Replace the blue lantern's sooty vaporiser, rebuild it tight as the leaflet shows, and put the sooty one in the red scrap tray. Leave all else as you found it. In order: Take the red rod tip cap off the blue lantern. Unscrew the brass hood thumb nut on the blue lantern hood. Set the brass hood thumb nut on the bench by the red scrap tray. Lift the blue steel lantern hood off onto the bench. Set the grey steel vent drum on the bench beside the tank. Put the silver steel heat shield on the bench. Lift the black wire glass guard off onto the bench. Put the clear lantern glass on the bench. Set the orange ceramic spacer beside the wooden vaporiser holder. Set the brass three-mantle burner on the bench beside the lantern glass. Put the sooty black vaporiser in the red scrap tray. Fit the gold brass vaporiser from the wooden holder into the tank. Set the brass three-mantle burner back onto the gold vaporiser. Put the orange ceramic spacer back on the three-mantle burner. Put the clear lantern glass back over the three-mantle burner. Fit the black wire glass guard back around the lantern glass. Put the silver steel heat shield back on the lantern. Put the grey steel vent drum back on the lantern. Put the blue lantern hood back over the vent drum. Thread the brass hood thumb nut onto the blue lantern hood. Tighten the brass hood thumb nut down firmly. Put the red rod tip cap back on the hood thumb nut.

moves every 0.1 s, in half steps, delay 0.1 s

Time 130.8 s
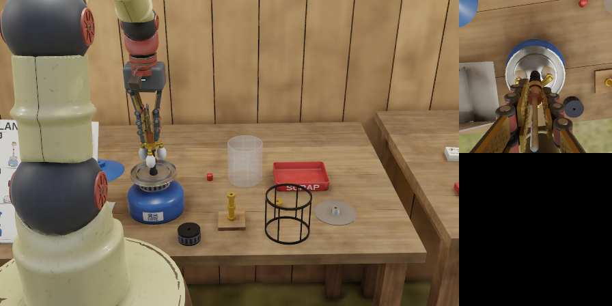C529 R450649551500600500600500493015e445513470

R503422497
R501412497
R501408497
R501414497
R502434499
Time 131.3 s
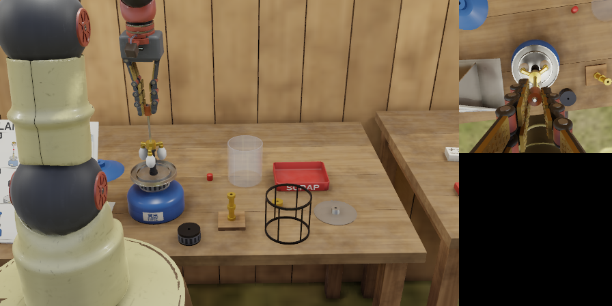C529 R450629551500600501600500493015e444506460

R502456499
R502480499
hold
hold
hold
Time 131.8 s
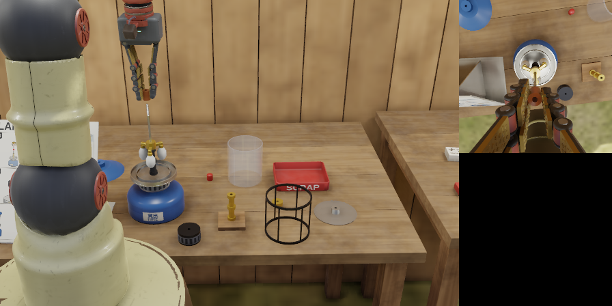C529 R450621551500600500600500493015e444504457

R523496498
R547498502
R577504507500500500500
R596510509
R605518510
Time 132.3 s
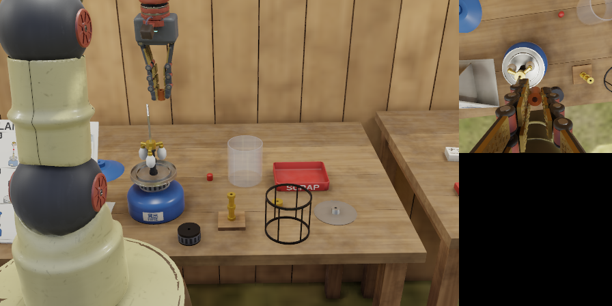C529 R461622552500600500600500493015e448505459

R605526510
R601538509
R594548509
R586560508
R579568508
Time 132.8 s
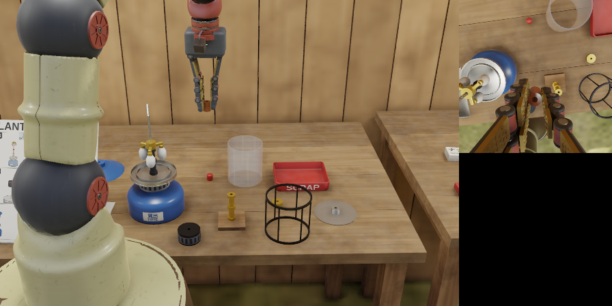C529 R488632556499600500600501493015e459511467

R568578506
R559586505
R548594504
R539596503
R530600502
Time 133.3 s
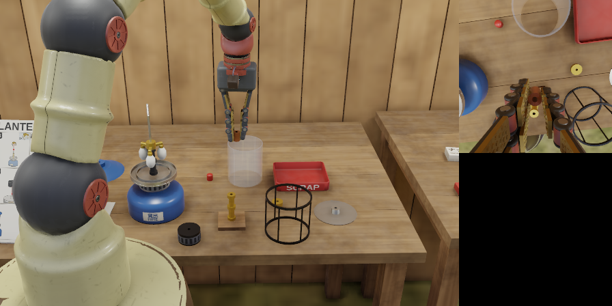C529 R505655558499600499600501493015e470523478

R523602500
R517604500
R510604499
R504600501
R500592500
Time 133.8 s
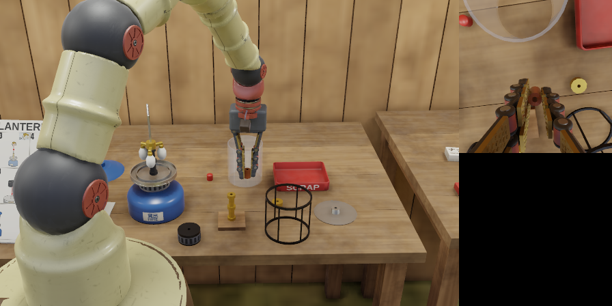C529 R511684559499600499600501493015e478540489

R497572499
R497552497
R497530497
R495518498502500499518
R496506499
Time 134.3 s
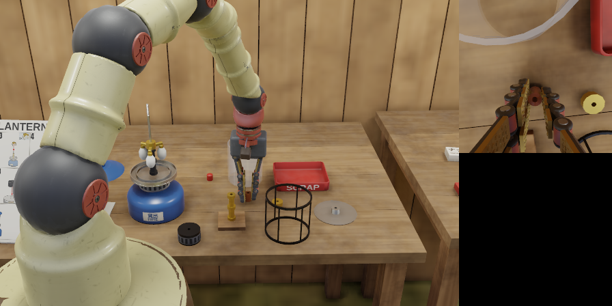C529 R511700559500600500600500493015e481551494

hold
hold
hold
R499496498
hold
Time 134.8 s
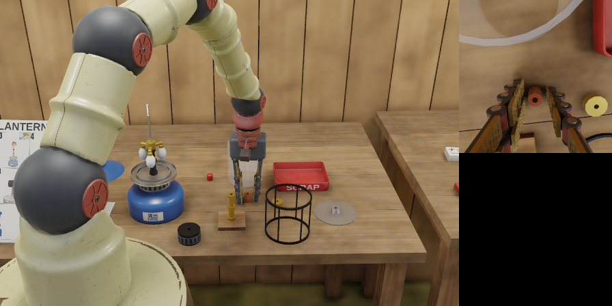C529 R511700559500600500600500493033e481552495

hold
hold
Re501506515
hold
hold
hold
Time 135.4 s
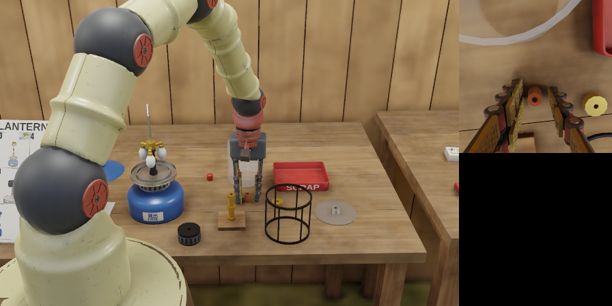C529 R511700559500600500600500493034e482552495

hold
hold
R497496499
R496496499
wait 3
R497474497
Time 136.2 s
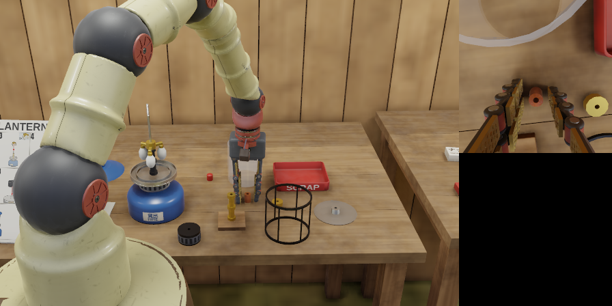C529 R510700559500600500600500493034e481552495

R497448497500500500506
R497416499
R495396498
R491384499
R486384496
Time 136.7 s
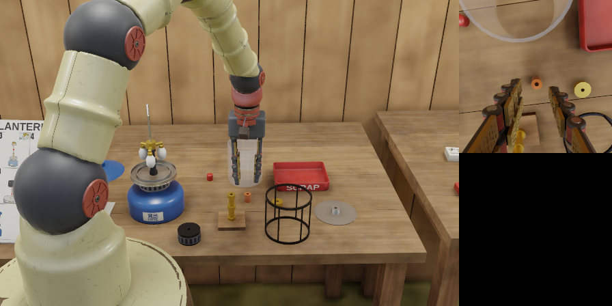C529 R510682559500600501600500493039e479541490

R480386497
R473388495
R464392494
R455392492
R444398492
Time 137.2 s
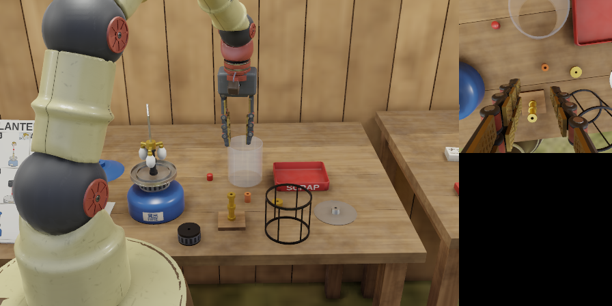C529 R503653558500600501600500493040e471524479

R435404491498500501500
R424414488
R415422487
R406434486
R400444486
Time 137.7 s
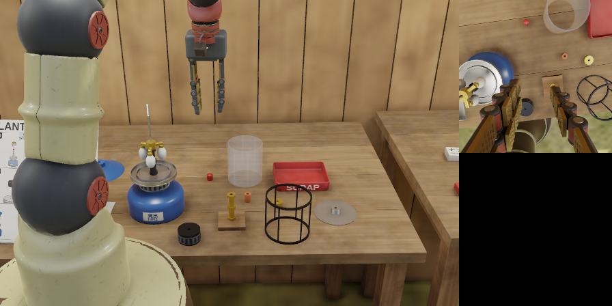C529 R484631555501600501600499493040e459511467

R395458486
R393468485
R399480484
R413486488
R435492491
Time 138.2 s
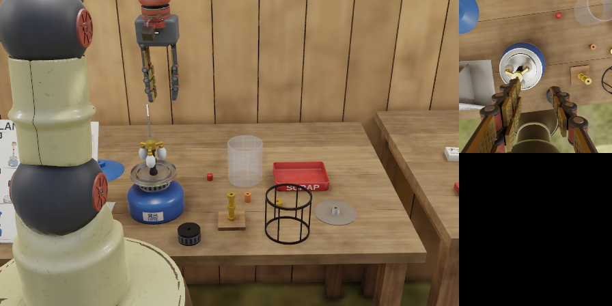C529 R457622552501600500600499493040e447505459

R459494493
R483498495
R497498497
hold
hold
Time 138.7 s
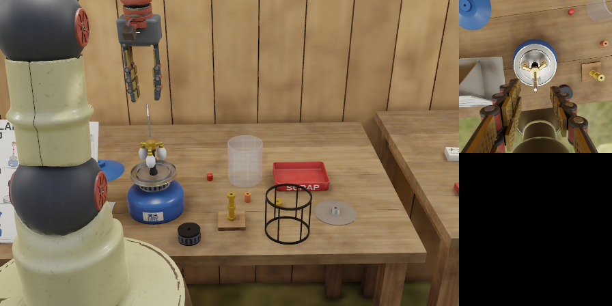C529 R450622551501600500600499493040e444504457

hold
hold
R504498499
hold
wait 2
R501514496
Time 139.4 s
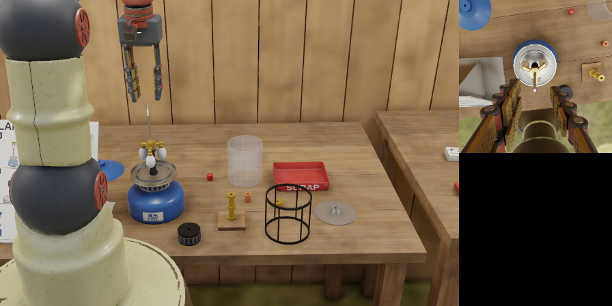C529 R450622551500600500600500493040e444504457

R501536496
R501560497
R502574499
R501582497
R502580495
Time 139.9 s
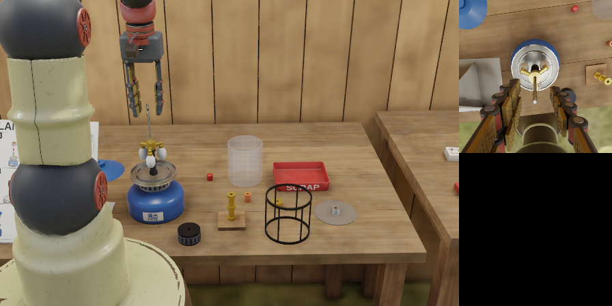C529 R450634551500600500600500493040e445507463

R501566496
R501552497
R501534497
R503520497
R501508497
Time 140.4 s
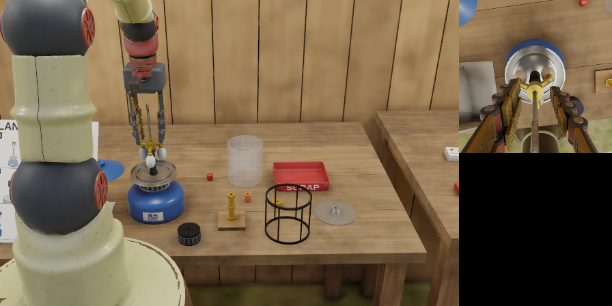C529 R450651551500600500600500493040e445514470

R501500497
hold
R501496497500500500474
hold
hold
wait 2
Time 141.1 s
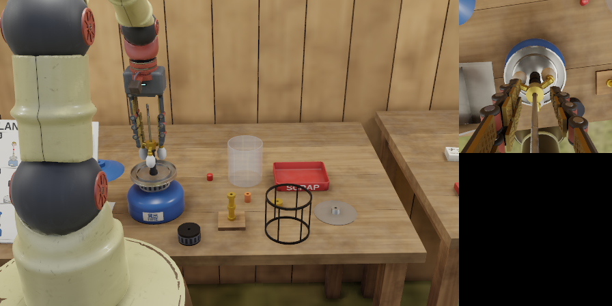C529 R450652551500600500600500493039e445514471

hold
hold
hold
hold
hold
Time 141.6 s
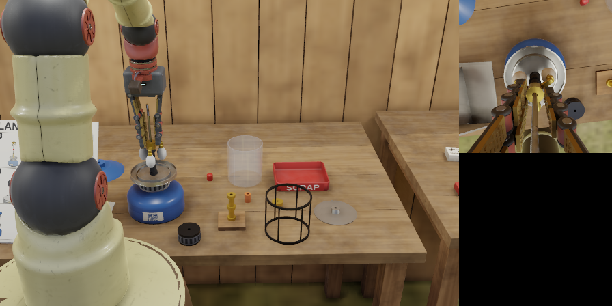C529 R450652551500600500600500493022e445514471

hold
hold
R501478497
R501456497
R502432499
R503420497
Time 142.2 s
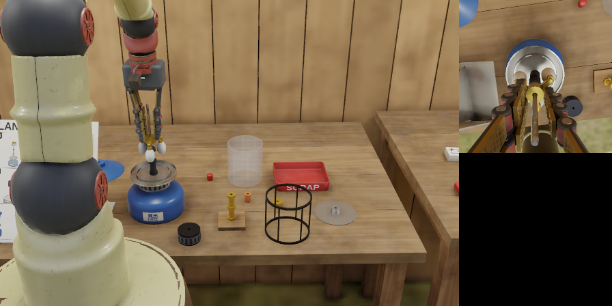C529 R450647551500600500600500493022e445512469

R502412499
R502412499
R502412499
R501414497
R501418497
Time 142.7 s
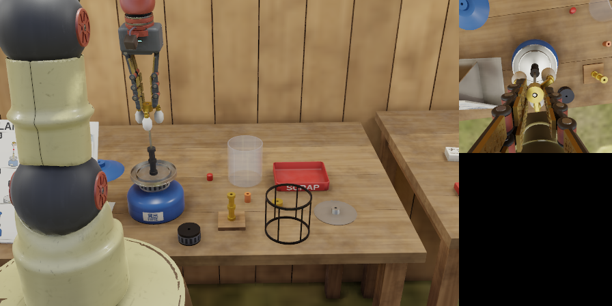C529 R450624551500600500600500493022e444505459

R501428497
R502444499
R502464499
R503482497
hold
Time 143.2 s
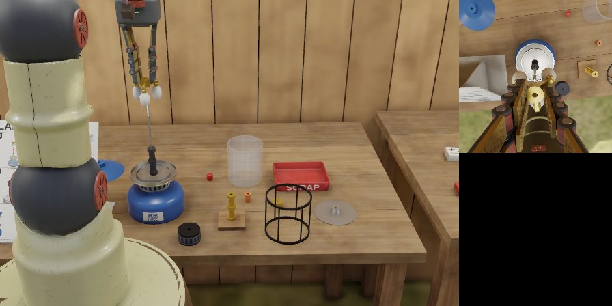C529 R450610551500600500600500493022e444501453

R501496497
hold
R504494499
R518488504
R537484510
R564496520
R588514527
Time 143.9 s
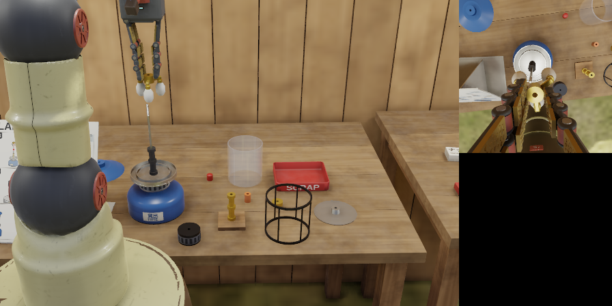C529 R453608552500600500600500493022e445502454

R593538529
R586556527
R573572521
R561580517
R547590513
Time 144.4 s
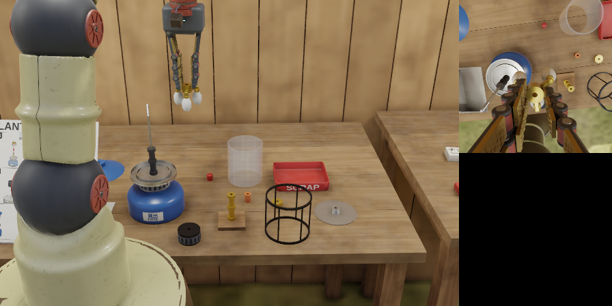C529 R475620560499600499600501493022e454509466

R538596512
R529600509
R524602507
R518604502
R513604502
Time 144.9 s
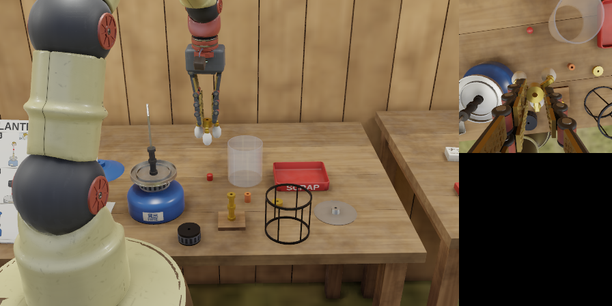C529 R486647564500600499600500493022e461520478

R507604502
R504604501
R501600497
R499592498
R499572498
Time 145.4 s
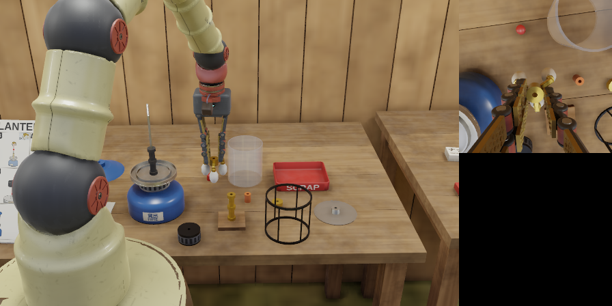C529 R488675564500600499600500493022e466535490

R499552496
R497530497
R497516497502500499517
R497506499
hold
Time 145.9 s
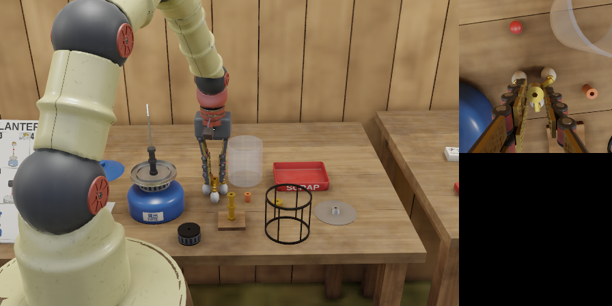C529 R488689564500600500600500493022e467543494

hold
hold
hold
hold
hold
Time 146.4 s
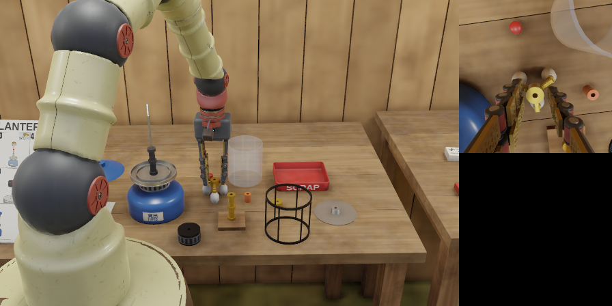C529 R488689564500600500600500493037e467543495

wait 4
R497496499
hold
hold
hold
R499472498
R499446498500500500497
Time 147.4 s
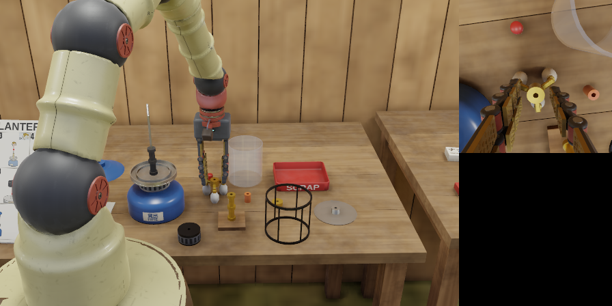C529 R488689564500600500600500493039e467543495

R499412498
R498396494
R495382498
R492384496
R487384494
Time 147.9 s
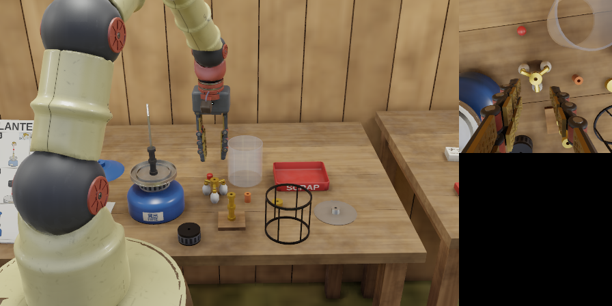C529 R488667564500600501600500493038e464530486

R480384492
R471386489
R459390485
R444400479
R430412476
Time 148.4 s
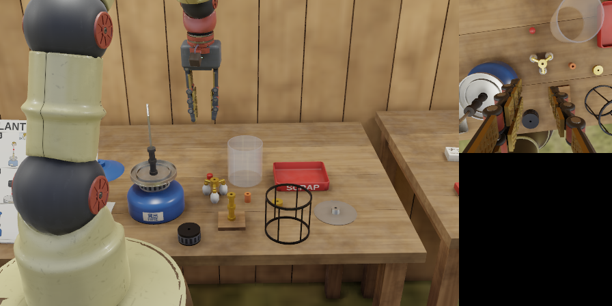C529 R482638562500600501600500493036e458515473

R415432468
R405452465
R405472465
R413488469
R436496476
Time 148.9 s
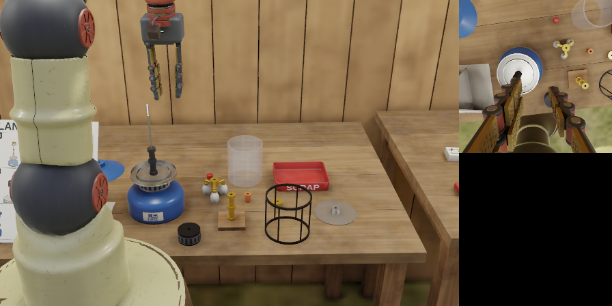C529 R460622554501600501600499493036e448506460

R461498484
R482498491
hold
hold
hold
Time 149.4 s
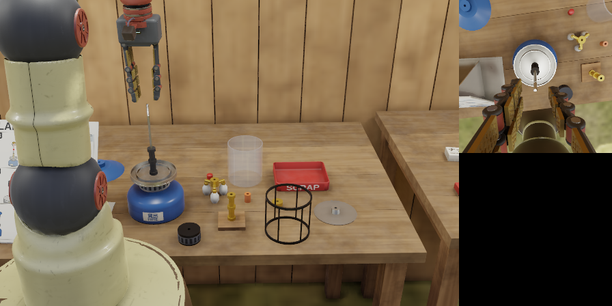C529 R450622551501600500600499493036e444504457

hold
hold
R503498497
hold
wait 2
R501518497
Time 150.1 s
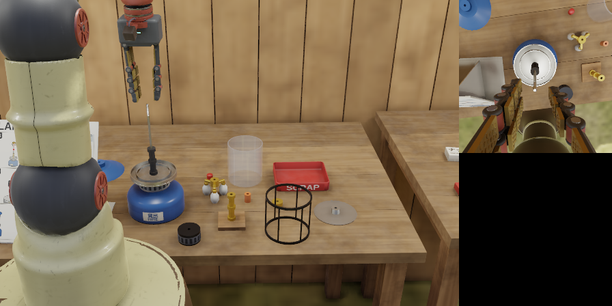C529 R450622551500600500600500493036e444504457

R501542497
R501570497
R501586497
R501596496
R501592497
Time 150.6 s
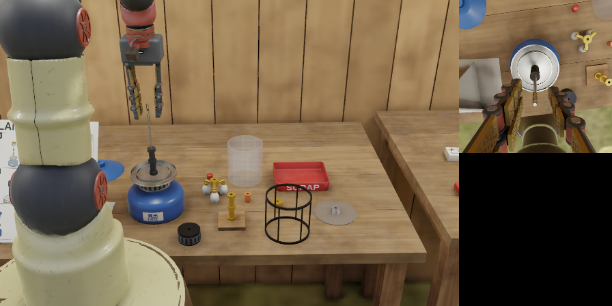C529 R450636551500600500600500493036e445508463

R503580497
R502566495
R501544496
R501526496
R501508497
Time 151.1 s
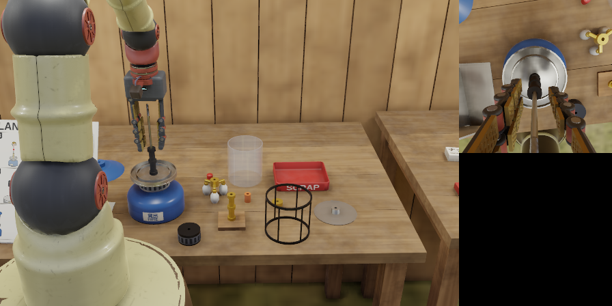C529 R450656551500600500600500493036e445516473

R501500497
hold
R502496499500500500474
hold
hold
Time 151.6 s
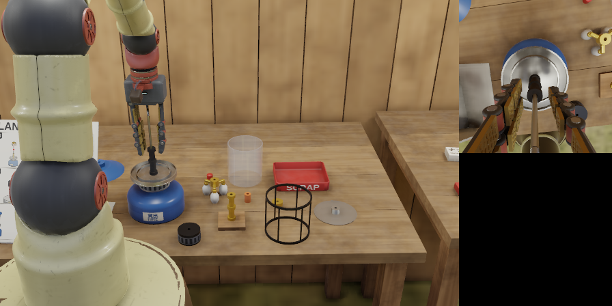C529 R450658551500600500600500493036e445517473

R501498497
hold
hold
hold
hold
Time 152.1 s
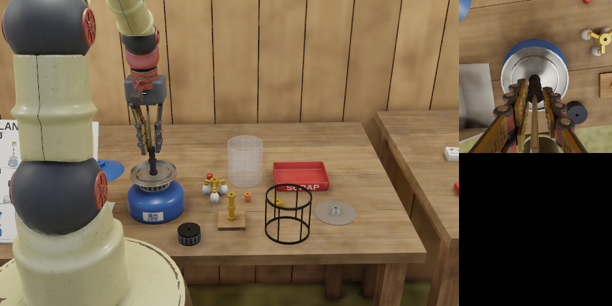C529 R450658551500600500600500493019e445517473

hold
hold
hold
hold
R501476497
R501454497
